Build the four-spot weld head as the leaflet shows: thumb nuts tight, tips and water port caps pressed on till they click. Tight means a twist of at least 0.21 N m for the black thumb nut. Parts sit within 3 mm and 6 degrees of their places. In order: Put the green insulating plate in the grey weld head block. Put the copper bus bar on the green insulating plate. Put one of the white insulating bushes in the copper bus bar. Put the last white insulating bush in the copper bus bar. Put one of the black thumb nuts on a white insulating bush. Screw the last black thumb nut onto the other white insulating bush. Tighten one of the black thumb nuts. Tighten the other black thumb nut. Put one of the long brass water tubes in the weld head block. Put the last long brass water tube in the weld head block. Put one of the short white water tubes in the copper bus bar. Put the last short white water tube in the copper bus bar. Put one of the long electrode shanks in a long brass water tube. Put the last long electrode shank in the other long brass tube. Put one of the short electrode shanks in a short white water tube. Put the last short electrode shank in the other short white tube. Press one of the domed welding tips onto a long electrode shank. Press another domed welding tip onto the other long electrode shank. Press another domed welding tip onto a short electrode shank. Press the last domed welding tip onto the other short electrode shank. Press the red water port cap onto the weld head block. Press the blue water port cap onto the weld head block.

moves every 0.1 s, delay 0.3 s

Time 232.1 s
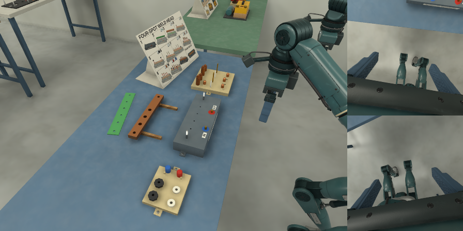C542 R635610447499600499546501589110e692590481 L569608379500600500545500589110e605587323

hold
R500498500 L500498500
R500492500e500492500 L500491500e500492500
R500483500e500483500 L500483500e500483500
R500476500e500477499 L500476500e500477501
R500473500e499476498 L500474500e501477503
R500475500e499477498 L500475500e501477502
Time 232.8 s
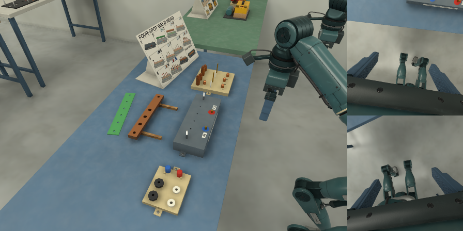C542 R634606447500600499546501589110e692586481 L569604379500600500545500589110e606583324

R500478500e500479500 L500478500e500478500
R500479500e500479500 L500479500e500478500
R500480500e500479500 L500480500e500479499
R500480500e500479500 L500479500e500479500
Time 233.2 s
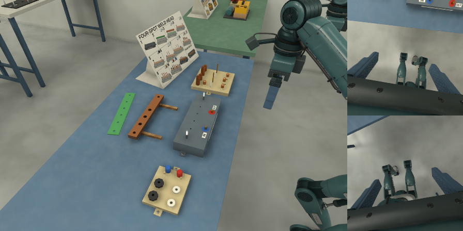C542 R635595447500600499546501589110e692577481 L569592379500600500545500589110e606574324

R500483500e501480502 L500482500e499480498
R500489500e501485503 L500489500e498485496
hold
hold
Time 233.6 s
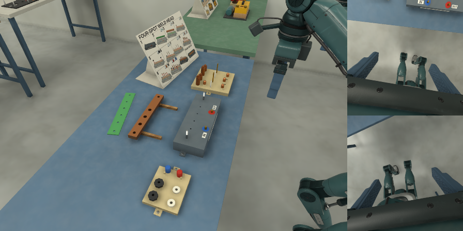C542 R635588447499600499546501589110e692568481 L569585379500600500545500589110e606565324

hold
hold
hold
B503501498
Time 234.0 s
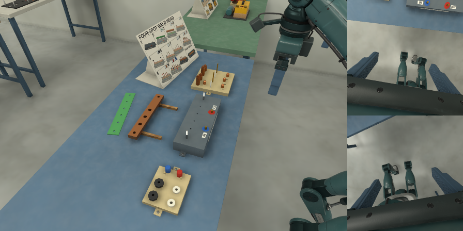C542 R634587447500600499546501589110e692567482 L569584379500600500545500589110e605564323

B511503493
B522506486
B534510479
B545513473
B554515467
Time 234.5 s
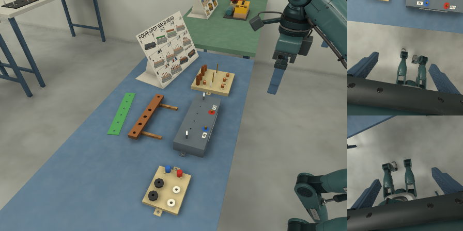C542 R632586449499600499548501588110e690567483 L565584382500600500547500588110e600563326

B560516463
B564517460
B566517460
B565517460
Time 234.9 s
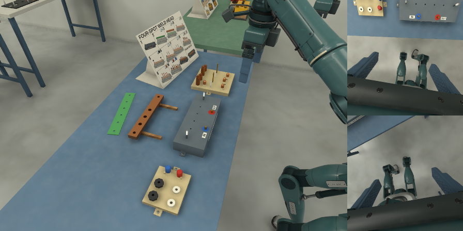C542 R620587458499600499554501584110e679567488 L548584396500600500553500585110e576563340

B561516463
B555515466
B547513471
B537510476
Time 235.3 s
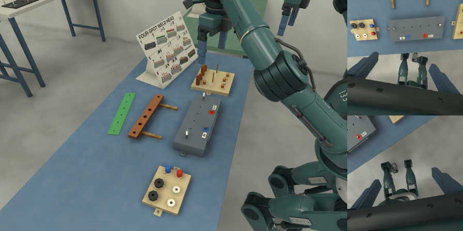C542 R603587473499600499564501577110e666567496 L525584421500600499563500578110e546563361

B526507483
B514504491
hold
B500500500
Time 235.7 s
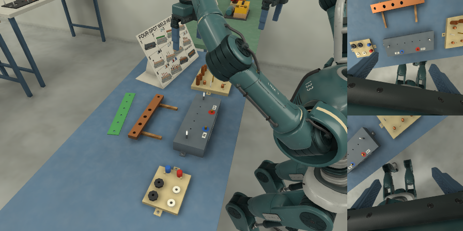C542 R593587485500600499570501572110e658567502 L511585439501600499569500573110e529563376

B501500499
B503501498
B504501498
B505502497
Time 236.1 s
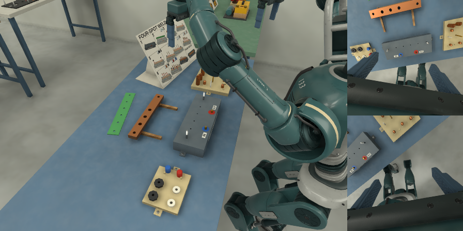C542 R593587486499600499570501571110e658567503 L510584441500600499570500572110e528563377

B506502496
B507502496
B507502496
B508502495
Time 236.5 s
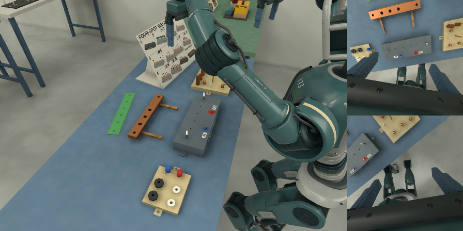C542 R592587487499600499571501571110e657567503 L508584443500600499570500571110e526563379

B508503495
B509503495
B509503494
B510503494
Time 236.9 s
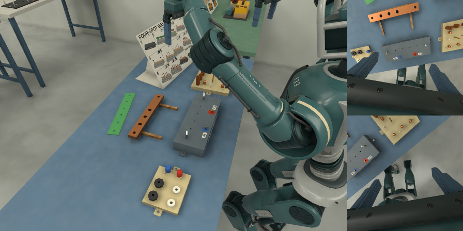C542 R590587490499600499572501570110e656567505 L506584446500600499571500570110e523563382

B510503494
B511503493
B511503493
B511503493
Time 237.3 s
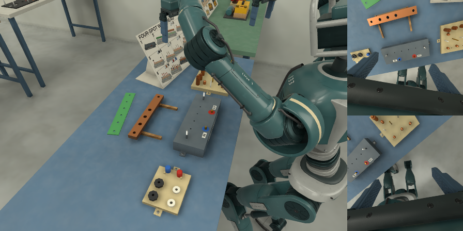C542 R588587492499600499573501569110e654567506 L504584450500600499572500569110e519563386

B510503494
B510503493
B511503493
B511503493
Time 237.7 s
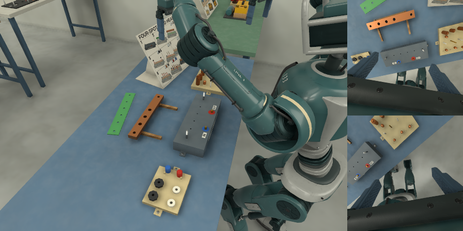C542 R586587496499600499574501567110e652567508 L500584455500600499574500568110e515563390

B510503494
B510503494
B509503494
B509503495
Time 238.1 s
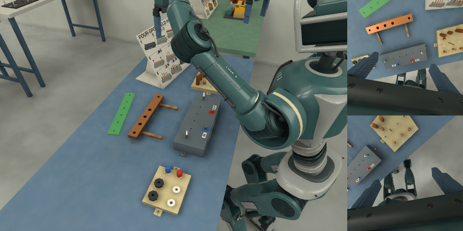C542 R584587499499600499575501566110e650567510 L498584460500600499575500566110e511563395

B508502495
B508502495
B507502496
B506502497
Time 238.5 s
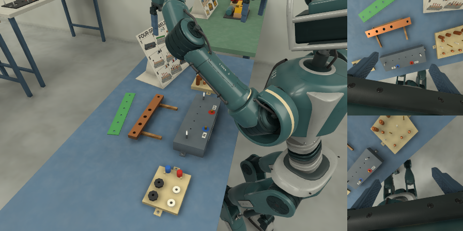C542 R582587501499600499576501564110e649567511 L495584463500600499576500565110e508563399

B505502497
B504501497
B503501497
B503501498
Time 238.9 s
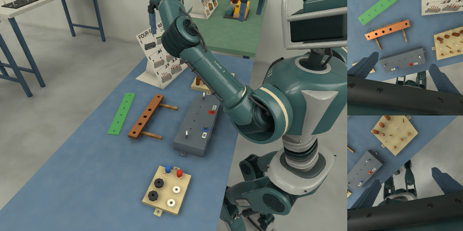C542 R581587503499600499577501564110e648567512 L494584466500600499577500564110e505563401

hold
hold
hold
hold
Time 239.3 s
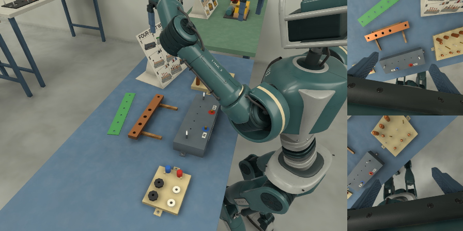C542 R581587504499600499578501563110e647567513 L493584468500600499577500564110e504563403

hold
hold
hold
hold
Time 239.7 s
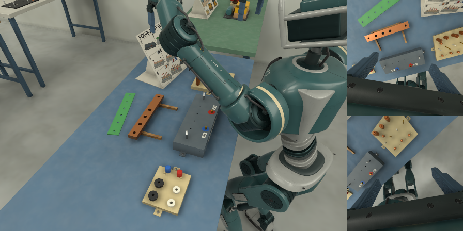C542 R580587504499600499578501563110e647567513 L493584468500600499577500564110e504563402

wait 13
L495509499500493500460e498500495
L489518498500485500500e496500491
L485522498500481500500e494502491
L485522498500480500500
L486523499500480500500
L486523498500481500500
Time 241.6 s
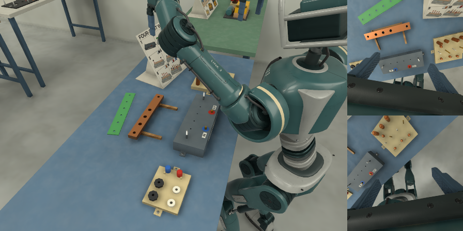C542 R580587504499600499578501563110e647566513 L490589467500600499568500574095e503564400

L486523498500481500500
L485523498501481500500
L485522498501480500500
L486522498500480500500
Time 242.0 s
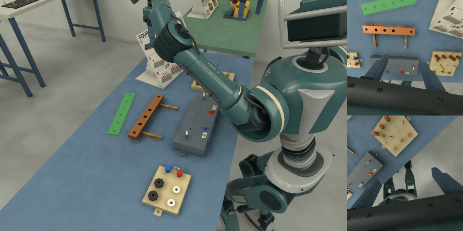C542 R580587504499600499578501563110e647566513 L484598467500600499545501589070e499567397

L486523498500481500500
L486523498500481500500
L486522498500481500500
L486522498500481500500
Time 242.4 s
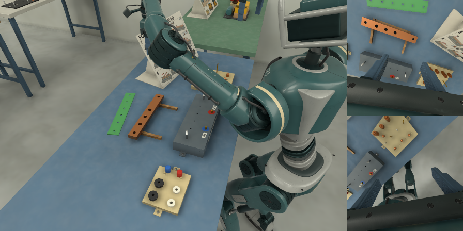C542 R580587504499600499578501563110e647566513 L478608466500600499517500599070e496571395

L485523498500481500500
L485523498500480500500
L486523498500480500500
L486522498500481500500
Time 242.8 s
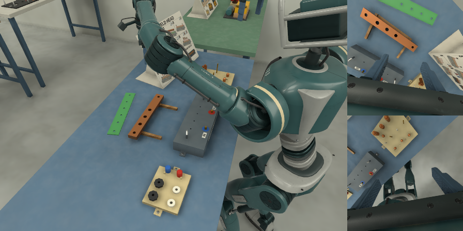C542 R580587504499600499578501563110e647566513 L472617465500600499490501599070e493574394

L486522499501481500500
L485523498501481500500
L485523498500481500500
L486523498500481500500
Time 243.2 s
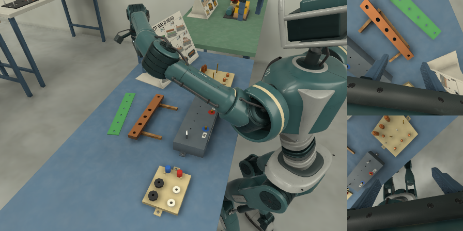C542 R580587504499600499578501563110e647566513 L466627464501600499462501593070e491578394

L486522499500480500500
L486522498500480500500e493517501
L486522498500481500500
L486523498500481500500
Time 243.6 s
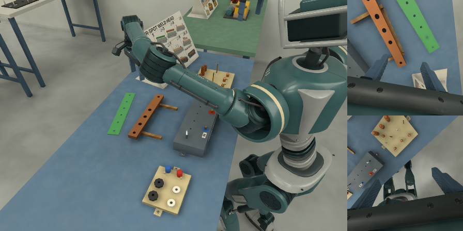C542 R580587504499600499578501563110e647566513 L460637464501600500438501578070e489582395

L485523498500481501500
L486523498500481501500
L486523498500480500500
L486522498500480500500
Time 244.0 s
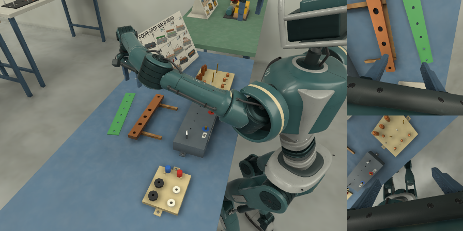C542 R580587504499600499578501563110e647567513 L454646463501600500418501558070e487588396

L485523498500481500500
L485523498501482500500e496518504
L486522499501485500500
L487520498500490500500
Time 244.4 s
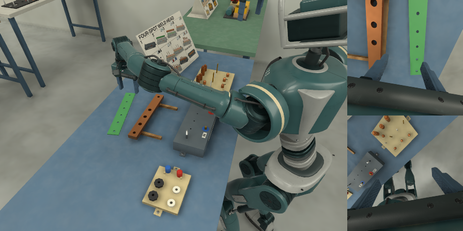C542 R580587504499600499578501563110e647567513 L448655462500600500405500532070e486593398

L492512499500495501500
hold
hold
L500500500
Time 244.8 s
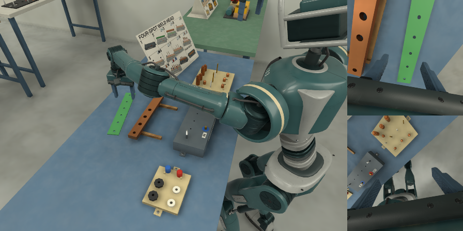C542 R580587504499600499578501563110e647567513 L443664461501600500401501514070e486599401

L500502500
L497511496499500500500
L493521492499499500500
L490530491499498499500
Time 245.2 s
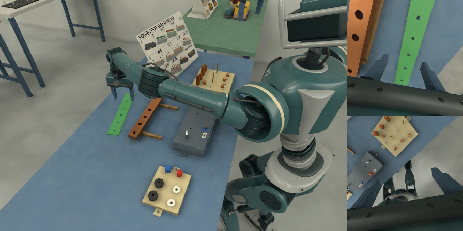C542 R580587504499600499578501563110e647567513 L443665461500600500401500514070e485599400

L491532492
L495530495
L498523498
L500513500
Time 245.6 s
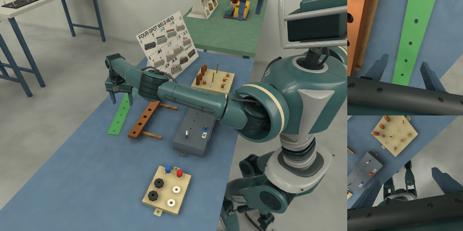C542 R580587504499600499578501563110e647567513 L440674458501600499401501512070e485605401

hold
hold
hold
L500501500500500500460
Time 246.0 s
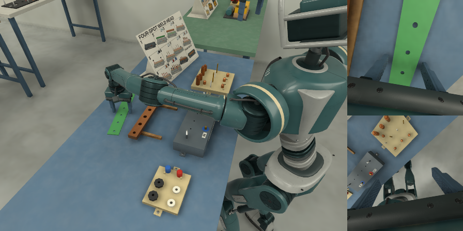C542 R580587504499600499578501563110e647567513 L439682457501600499401501512070e485609402

L500501500500500500460
L500500500500500500460
L501500500500500500460
L500501500500500500490
L500501500500500500490
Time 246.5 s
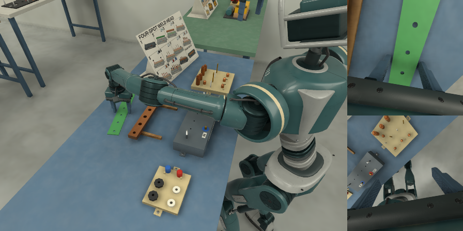C542 R581587504499600499578501563110e647567513 L439682457500600499401500512052e485609401

L500501500500500500490
hold
L500496500
L500488500
L500483500
L501484500
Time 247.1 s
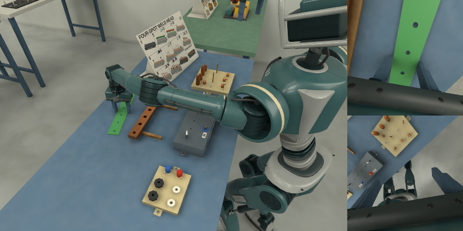C542 R580587504499600499578501563110e647567513 L439682457500600499401501512051e485608401

L509484498500501500500
L524478496500502500500
L538477492500504500500
L547482490500505500500e499475467
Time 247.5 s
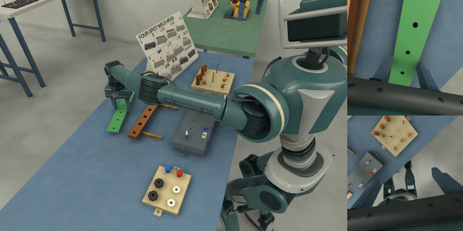C542 R580587504499600499578501563110e647567513 L440675457500600499401500512051e484604399

L551489489500505499500e499485469
L552490490500504499500e499494470
L552490490500505499500
L552490490499505499500
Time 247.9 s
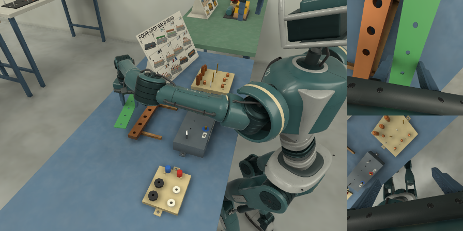C542 R580587504499600499578501563110e647567513 L455668454499600499402499518051e483595385

L552490490499505500500
L552490490500505500500
L552490489500505499500
L551490489500504499500
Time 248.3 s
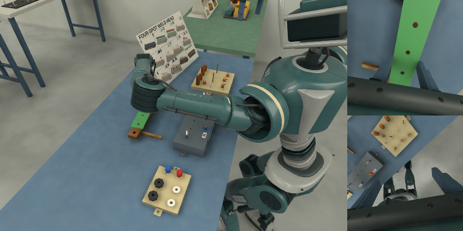C542 R580587504499600499578501563110e647567513 L477664450500600499403500524051e484593376

L551490490499505499500e503490499
L551491490499505499500e504487503
L545492492500504499500e503490504
L536493493e502493504
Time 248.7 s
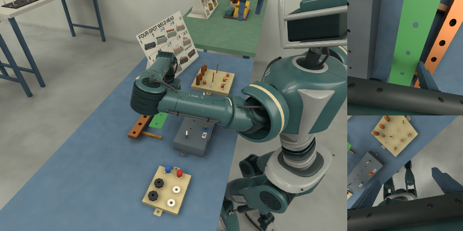C542 R580587504499600499578501563110e647567513 L498660445499600500405499530051e484591373

L523495495500501499500
L510498498499501500500
hold
hold
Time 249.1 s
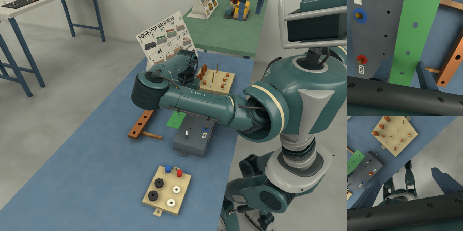C542 R580587504499600499578501563110e647566513 L515657442500600500406500535051e486587375

L500500500
L503500498
L508501494
L512501490501499500500
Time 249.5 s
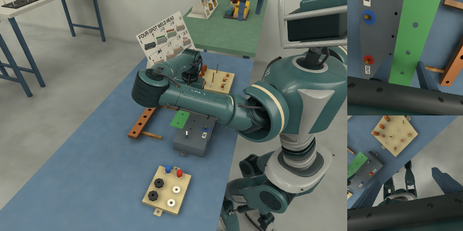C542 R580587504499600499578501563110e647566513 L516657442500600499407500536051e486587376

L514501488
L514501489500499500500
L513501490
L509501493
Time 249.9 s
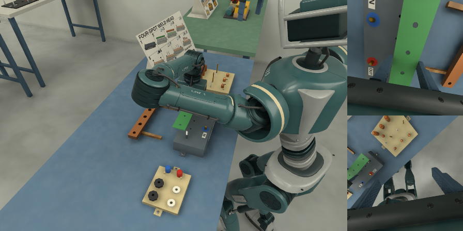C542 R580587504499600499578501563110e647566513 L520657439500600500406500535051e486587374

hold
L501500499
hold
hold
